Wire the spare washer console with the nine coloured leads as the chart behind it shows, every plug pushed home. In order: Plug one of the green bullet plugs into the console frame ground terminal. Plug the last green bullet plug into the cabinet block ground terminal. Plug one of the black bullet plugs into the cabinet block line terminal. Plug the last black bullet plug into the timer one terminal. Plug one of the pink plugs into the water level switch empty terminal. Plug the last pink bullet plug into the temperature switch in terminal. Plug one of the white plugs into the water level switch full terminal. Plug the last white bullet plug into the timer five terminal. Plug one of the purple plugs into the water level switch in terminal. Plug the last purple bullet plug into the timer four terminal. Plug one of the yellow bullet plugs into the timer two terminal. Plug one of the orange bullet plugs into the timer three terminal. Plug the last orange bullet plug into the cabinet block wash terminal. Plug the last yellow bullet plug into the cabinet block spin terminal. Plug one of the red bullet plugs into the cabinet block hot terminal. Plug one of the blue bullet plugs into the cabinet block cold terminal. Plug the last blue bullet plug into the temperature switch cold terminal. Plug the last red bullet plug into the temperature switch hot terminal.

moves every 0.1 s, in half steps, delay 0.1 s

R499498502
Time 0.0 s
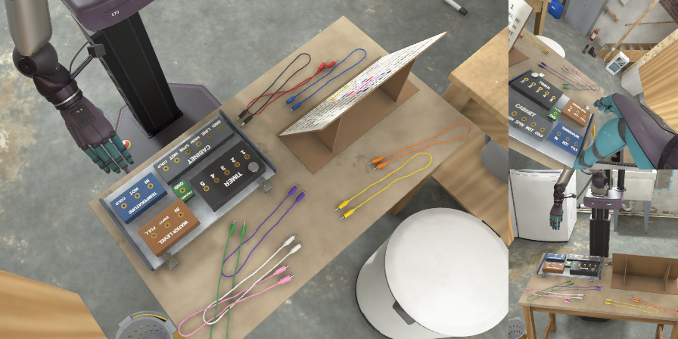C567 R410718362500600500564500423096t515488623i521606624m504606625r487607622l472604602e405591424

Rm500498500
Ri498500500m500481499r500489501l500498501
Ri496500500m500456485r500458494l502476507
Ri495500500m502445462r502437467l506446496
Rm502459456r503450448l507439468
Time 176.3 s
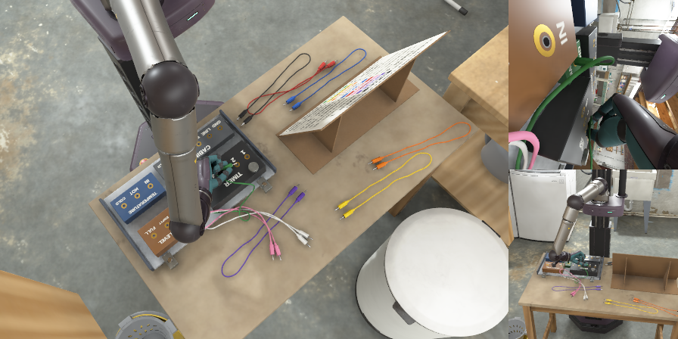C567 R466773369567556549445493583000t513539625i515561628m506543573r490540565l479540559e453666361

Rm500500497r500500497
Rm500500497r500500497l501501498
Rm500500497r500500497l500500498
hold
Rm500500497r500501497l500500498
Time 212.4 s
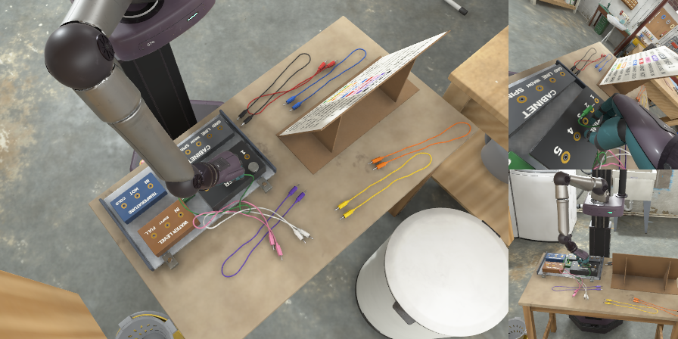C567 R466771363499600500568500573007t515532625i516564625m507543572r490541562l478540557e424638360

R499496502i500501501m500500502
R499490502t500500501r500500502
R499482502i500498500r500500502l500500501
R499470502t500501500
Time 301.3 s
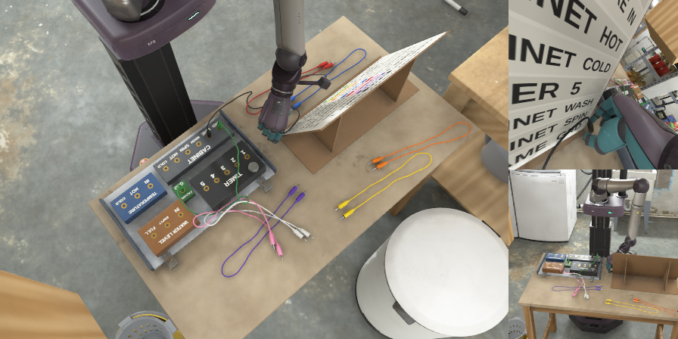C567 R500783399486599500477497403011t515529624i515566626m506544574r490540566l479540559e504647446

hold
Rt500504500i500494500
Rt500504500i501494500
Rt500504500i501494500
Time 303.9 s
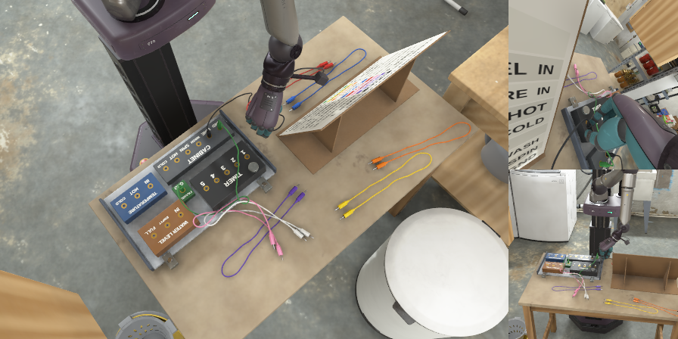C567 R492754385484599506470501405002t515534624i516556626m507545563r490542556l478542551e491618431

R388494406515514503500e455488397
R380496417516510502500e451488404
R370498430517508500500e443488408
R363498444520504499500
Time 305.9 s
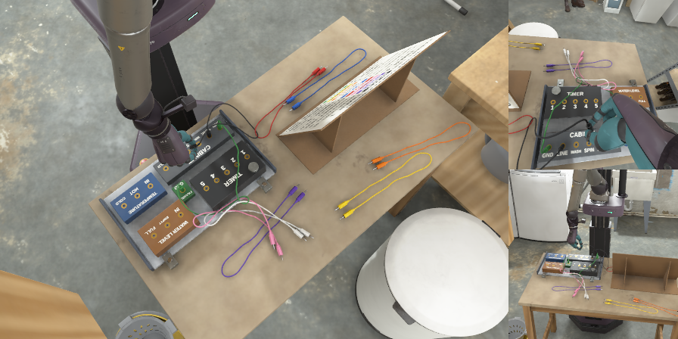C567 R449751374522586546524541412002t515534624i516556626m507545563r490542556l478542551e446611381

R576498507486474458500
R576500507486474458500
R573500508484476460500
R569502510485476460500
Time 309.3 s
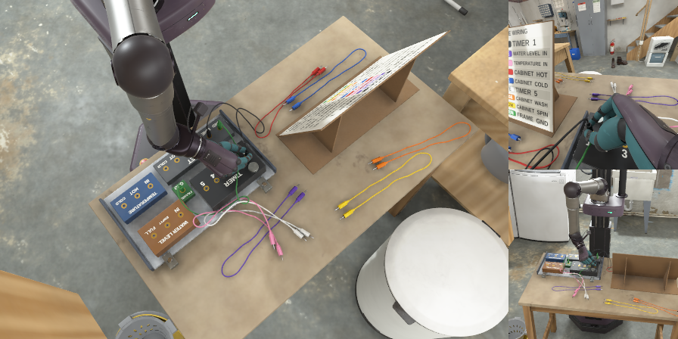C567 R480769377551574543564500424002t516534624i516556626m507545563r490543556l478542551e446648361

R499492502
R499492502
R500494500
R500500500
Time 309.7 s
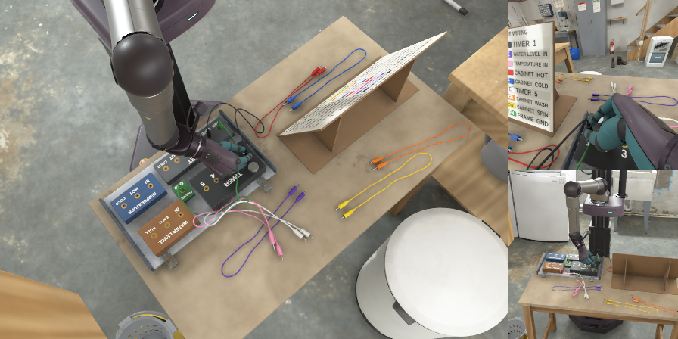C567 R480768377551574543564500423002t515534624i516556626m507545563r490543556l478542551e446647362

R500504500
R499506502
R500506500
hold
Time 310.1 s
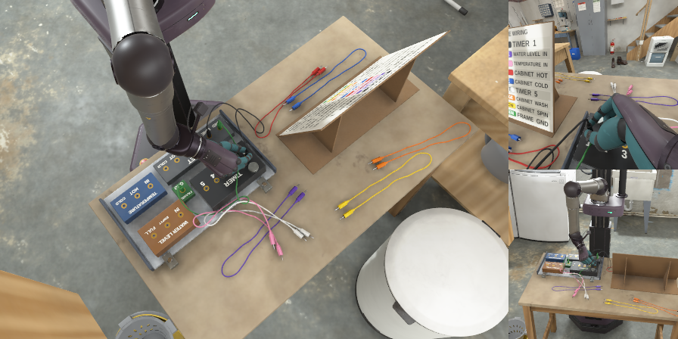C567 R480769377551574543564500424002t516534625i516556626m507545563r490543556l478542551e446647362

hold
R499502502
hold
hold
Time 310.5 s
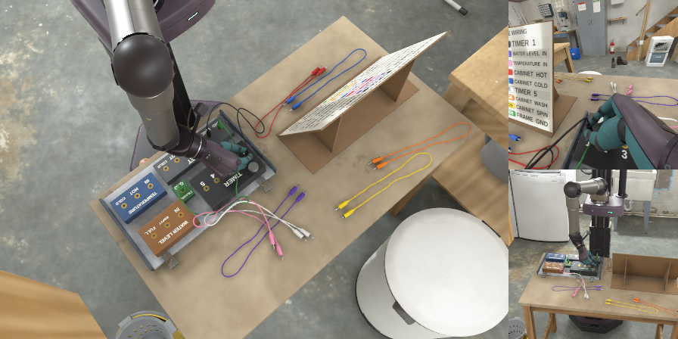C567 R480769377551574543564500424002t516534625i516556626m507545563r490543556l478542551e446648362

R499496502
R499492502
R497492505
R494494505
R494500505
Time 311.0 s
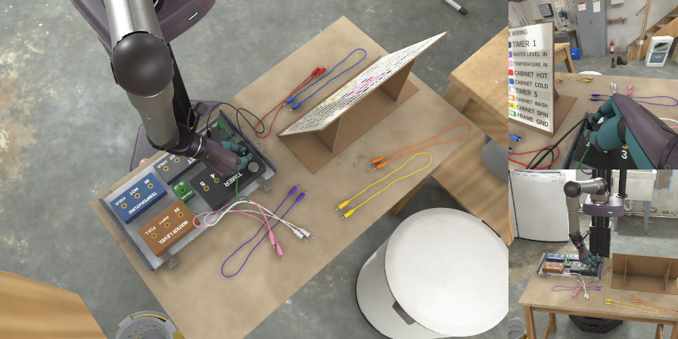C567 R480768377551574543564500424002t516534625i516556626m507545563r490543556l478542551e446647362

R495504504
R498506503
R499506502
hold
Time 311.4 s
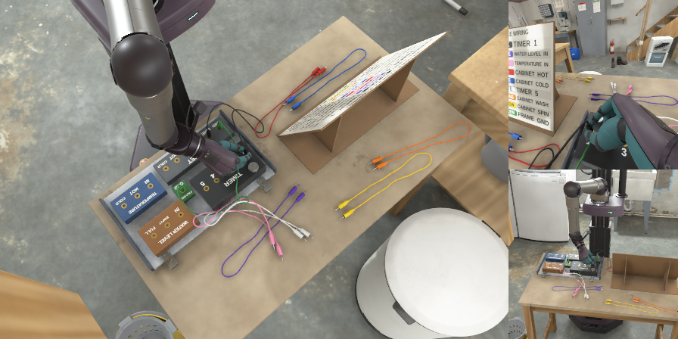C567 R479768378551574543564500423002t515534625i516556626m507545563r490543556l478542551e446647361

R499504502
hold
hold
hold
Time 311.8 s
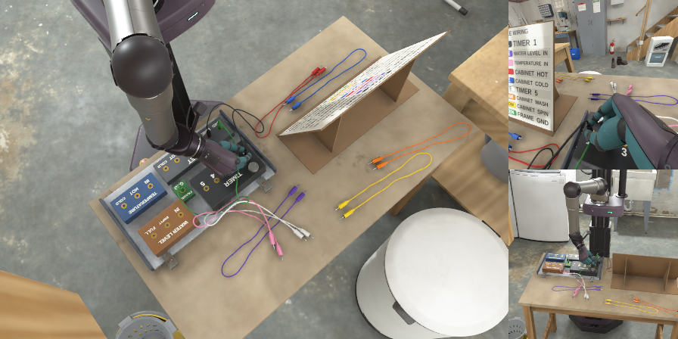C567 R479769377551574543564500423002t515534625i516556626m507545563r490543556l478542551e446648361

R499496502
R499492502
R498492499
R498494496
R498500496
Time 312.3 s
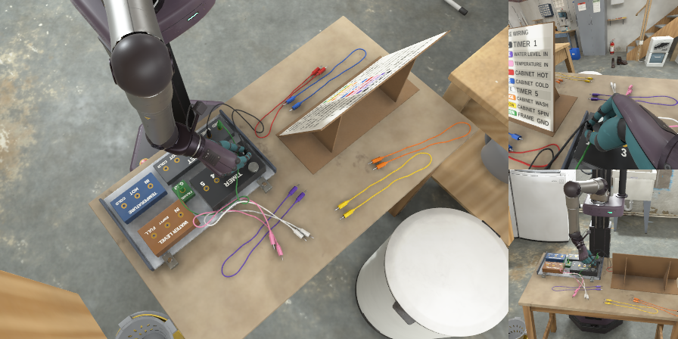C567 R479768377551574543564500424002t515534625i516556626m507545563r490543556l478542551e446647362

R497504498
R497506500
R497506500
hold
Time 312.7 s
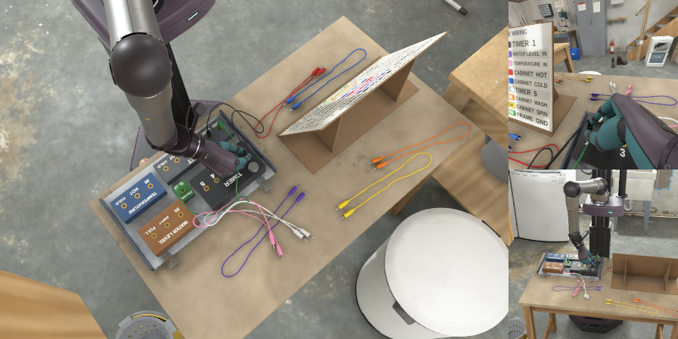C567 R479769377551574543564500423002t515534625i516556626m507545563r490543556l478542551e446647361

hold
Rt500510497i501492497
hold
hold
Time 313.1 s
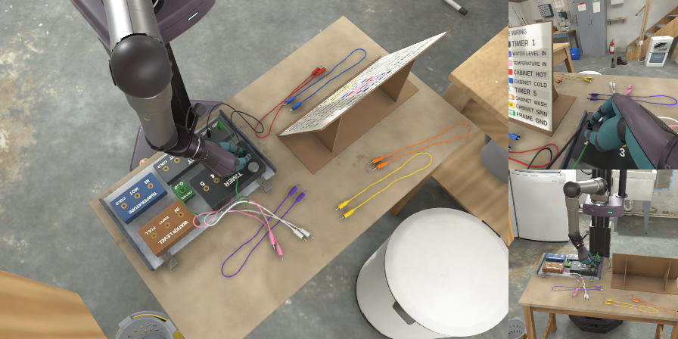C567 R479769377551574543564500423002t515534625i516556626m507545563r490543556l478542551e446648361

R500494503
R500488503
R499486502
R499490502
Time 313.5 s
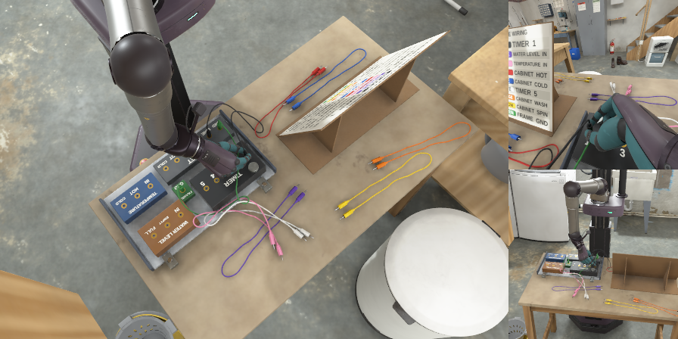C567 R479768377551574543564500423001t515535624i516557626m507545563r490543556l478542551e446647361

hold
hold
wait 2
R502502501502498497500t502510497
R503504502503498495500
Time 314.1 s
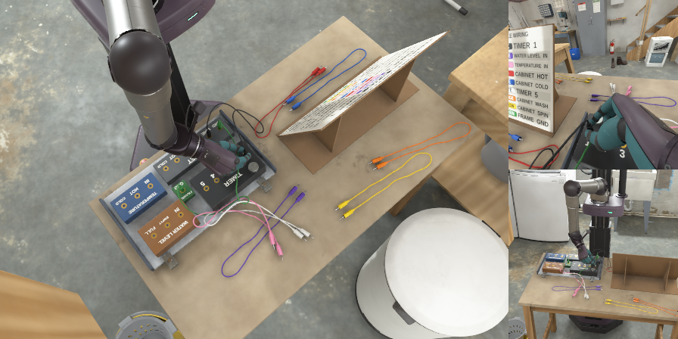C567 R479767377551574543564500423001t515535624i516557626m507545563r490543556l478542551e446646362

R503506502
R502508501
R500508500
R499508502
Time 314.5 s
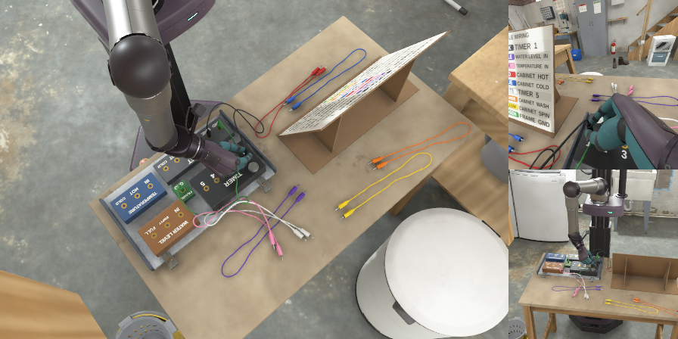C567 R480768377552573545565500424001t515535624i516557626m507545563r490543556l478542551e445647361

hold
hold
R499502502
hold
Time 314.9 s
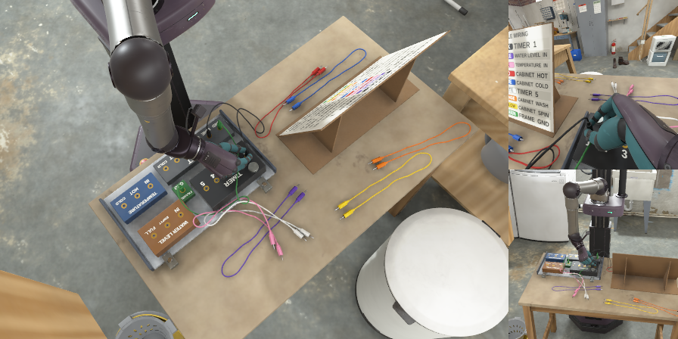C567 R480769377552572545565500424001t516535624i516557626m507545563r490543556l478542551e445648361

hold
R499504502
R499506502
hold
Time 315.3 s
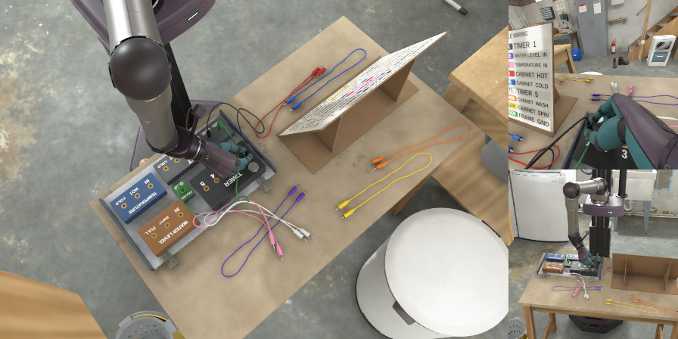C567 R480769377552572545565500424001t517535624i516557626m507545563r490543556l478542551e445649361

hold
R498504503t498509497
hold
hold
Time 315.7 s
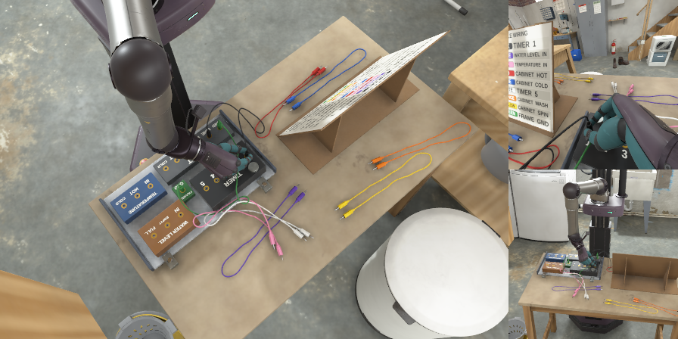C567 R480769377552572545565500424001t517535624i516557626m507545563r490543556l478542551e445649361

R497502505
hold
R497504505
R497506505
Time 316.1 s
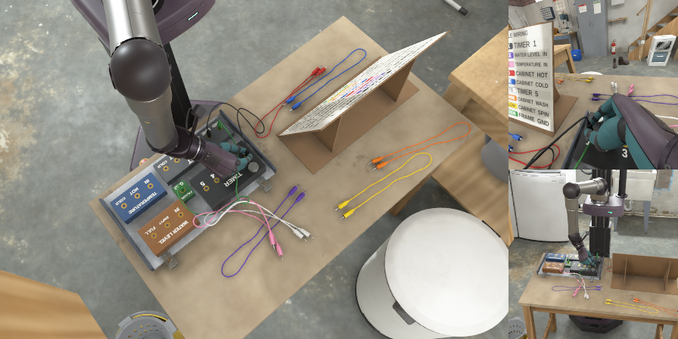C567 R479769377552572545565500424001t516535624i516557626m507545563r490543556l478542551e445649361

hold
hold
hold
hold
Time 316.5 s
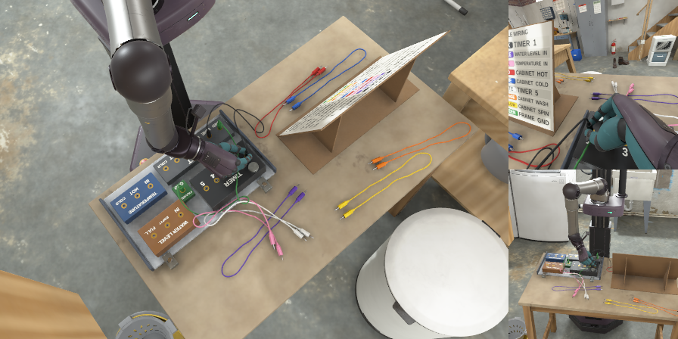C567 R479770377552572545565500424001t516535624i516557626m507545563r490543556l478542551e445650360

R499506502t499511497i502488497
R498508503t499513496i502486496
Ri502486495
hold
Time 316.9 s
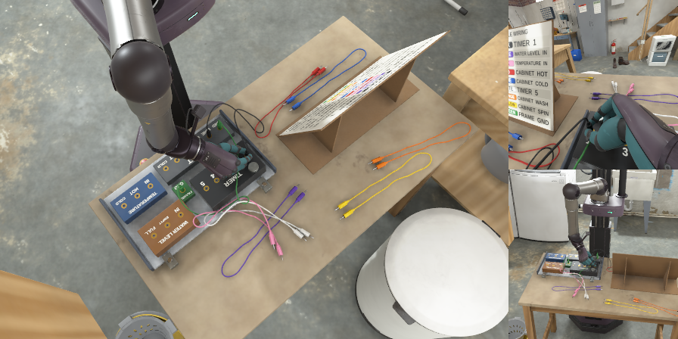C567 R479770377553572545565500424000t516536624i516557626m507545563r490543556l478542551e445650360

hold
hold
Rt501512496i503485494
R497506500t501515495i503482493
R499508502t502524490i505474488m500500501
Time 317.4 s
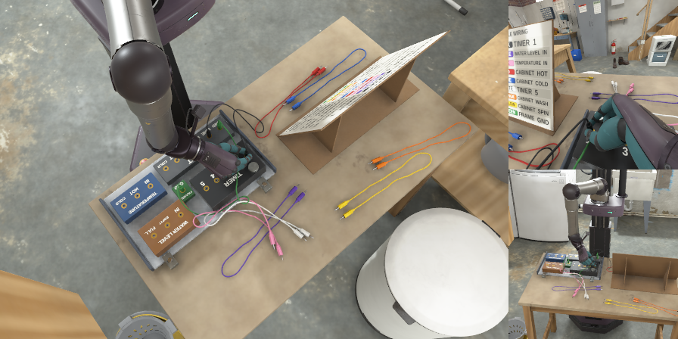C567 R479770377553572545565500424000t516536624i516557626m507545563r490543556l478542551e445650360

R499510502t502526489i505472487
R498512503
R498514503
R498516503t501526489i505472486m500500499
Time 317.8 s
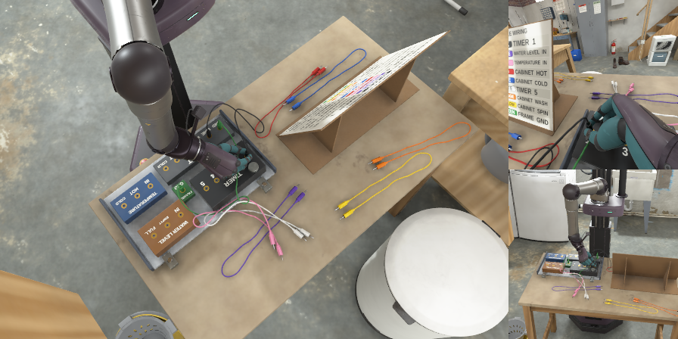C567 R479771377553572545565500424000t517536624i517556626m507545563r490543556l478542551e445651360

R498516503
R498516503
R499512504
hold
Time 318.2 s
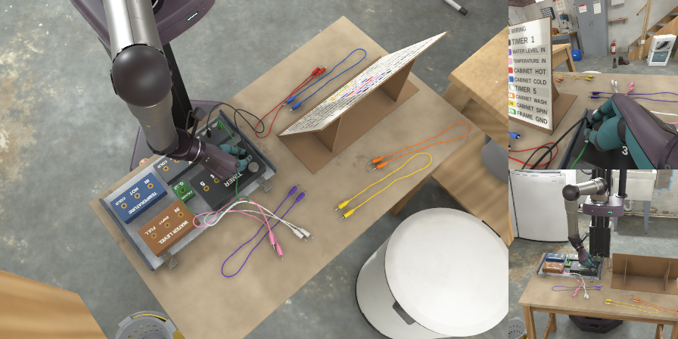C567 R479772377553572545565499424000t518536624i516556626m507545563r490543556l478542551e445652360

hold
hold
R499512502
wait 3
R499504502
R499498502i505473487
R499498502t499519492i503481491m500500502r500499502l500499501
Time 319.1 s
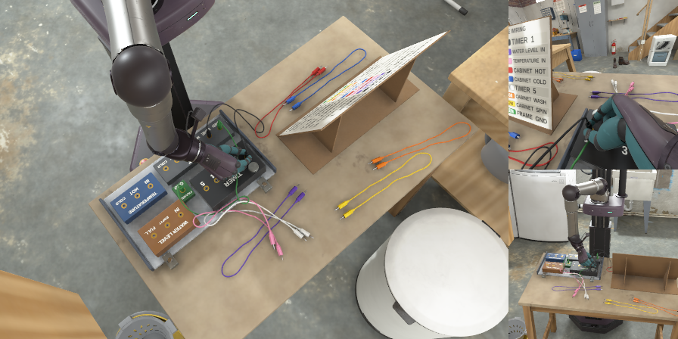C567 R479772377553572545565499424000t518535624i516556626m507545563r490543556l478542551e445653360

R499498502t498505498i501497497m500498507r500497504l501498505
Rt497495500i497507499m500497509r500498508
Rt497493501i494509500m500499508r500499507l501499506
Rt498493500i496509500m499501505l500499504
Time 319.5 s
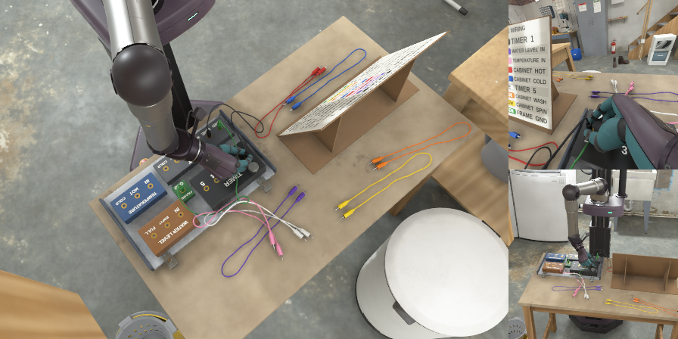C567 R479772377552572545565500424002t516534624i518558625m507543569r490540561l479540555e445652360

Rt499496500i498504500m500500502r500500502
Rt500499500i499504501m500500502r500500501
Ri499504501m500500501r500500501l500500501
Rt500501500
Ri499505501
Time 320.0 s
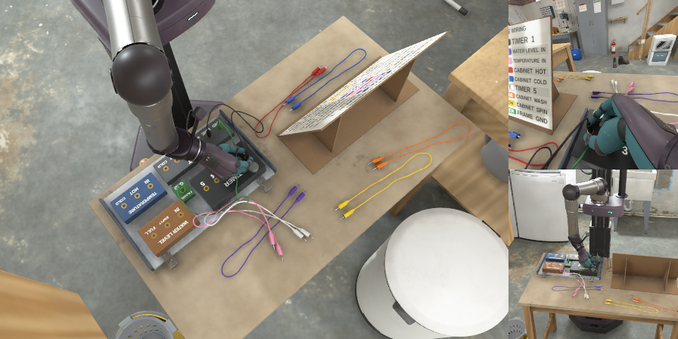C567 R479772377552573545565500424010t515529624i515563625m506543574r490540566l478539560e445652360

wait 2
R493486495i499506501
R487470491
R480444486496500502500
R479426488489496505500i499501500
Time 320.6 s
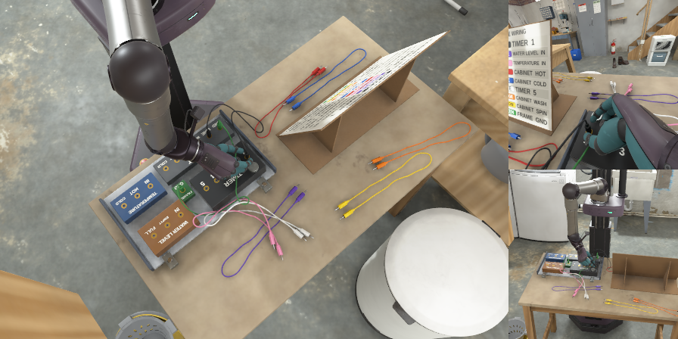C567 R478769376552573545565500424012t515529624i515567626m506543575r490540566l478539560e444650360

R484410491477492511500i500497500e516394543
R491404496468486514500
R498404496461482517500
R500412493458480517500
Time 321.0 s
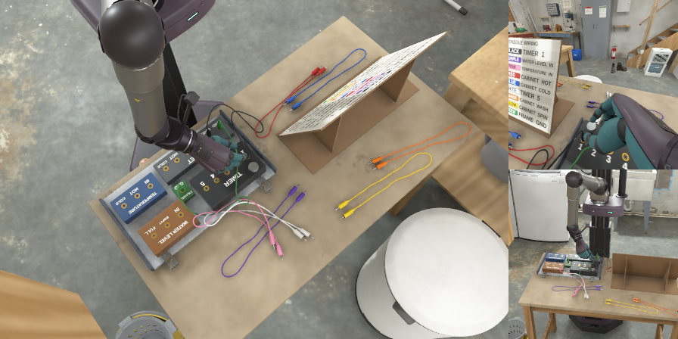C567 R475755374545581537569494428011t515529624i515566626m506543574r490540566l478539560e446634366

R504424481460478515500
R507440466460478515500
R509460453461476514500
R509478443461474514500
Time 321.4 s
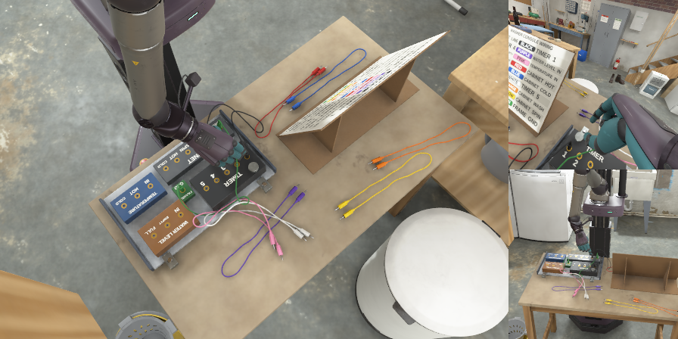C567 R476743369533592521578485440011t515529624i515565626m506543574r490540566l478539560e449616378

R513492440461472514500
R516502440462472512500
R522508442462472512500
R523512443462472512500
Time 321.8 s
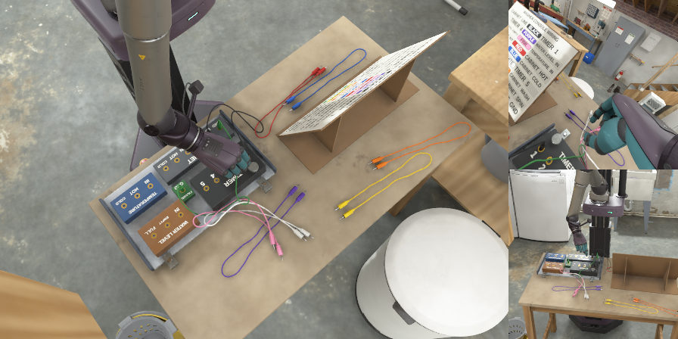C567 R478742358524597504588480457011t515529624i515565626m506543574r490540566l478539560e452613382

R527514445462472512500
R528516446462470512500
R531518446461470514500
R533522447462470515500e544530504
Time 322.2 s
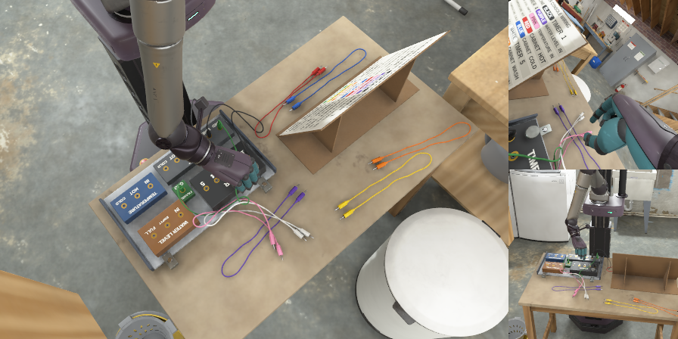C567 R482745348518597486595479477011t515529624i515565626m506543574r490540566l478539560e457616383

R535522447462472515500
R537526445462472515500
R539530442461474514500
R540538440460474515500
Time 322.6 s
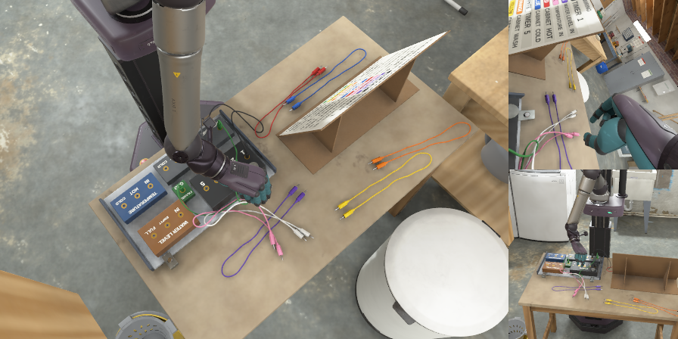C567 R489749338513594468599485498011t515529624i515565626m506543574r490540566l478539560e464621383

R539552442460476515500
R537566445460478515500
R527578458467484511500
R517582473477490508500
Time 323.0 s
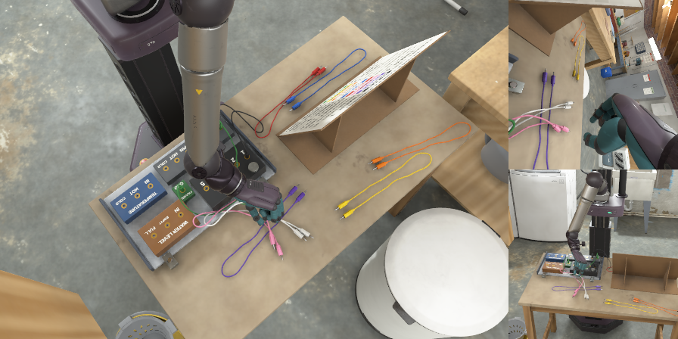C567 R495758327511585449599496514011t515529624i515565626m506543574r490540566l478539560e472632382

R508572486487494505500
R502556497
R500534500
hold
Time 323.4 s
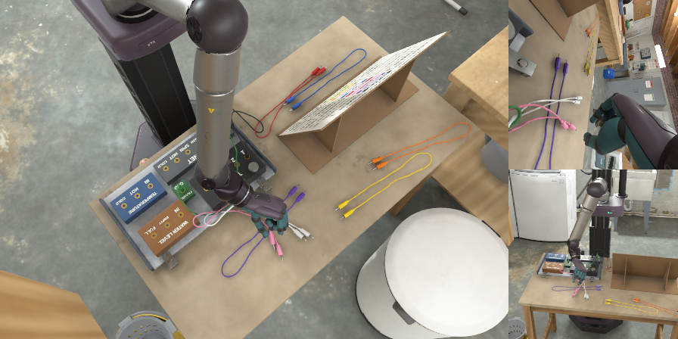C567 R497769324510581443598500518011t515529624i515565626m506543574r490540566l478539560e476644380

hold
hold
hold
R489514502501502496500
R480530501500504493500
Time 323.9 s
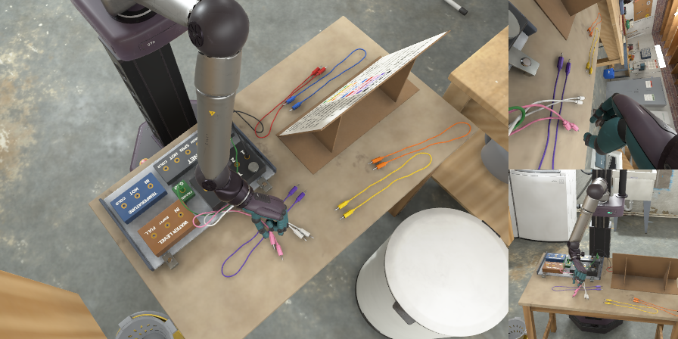C567 R497771324510581442598500518011t515529624i515565626m506543574r490540566l478539560e476646379

R474546501501508491500
R480552501501508491500
R486550502
R492548501
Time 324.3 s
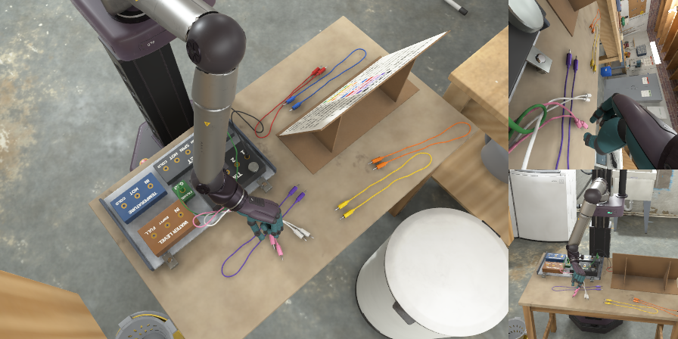C567 R494778324512581443599495514011t515529624i515565626m506543574r490540566l478539560e475653376

R496538502
R499530502
R502518501
R503512502
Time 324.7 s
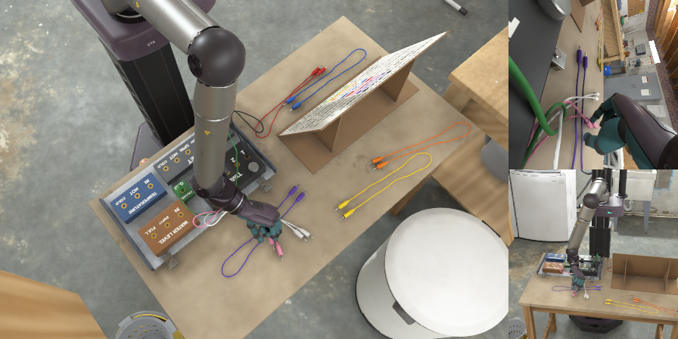C567 R493785324512581443599495513011t515529624i515565626m506543574r490540566l478539560e474660374

R506508502i500499499
R506512502
Rt502501500
Rt503505500i501496500
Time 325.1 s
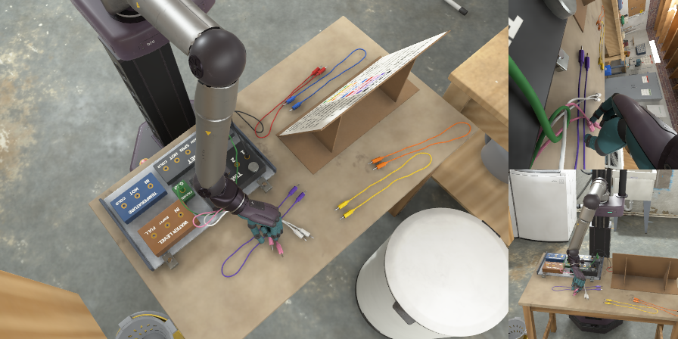C567 R494786325512581442599495513011t512527624i515564625m506543574r490540566l478539560e474661374

hold
Rt503506500
Rt503501500i500495500
R498510499
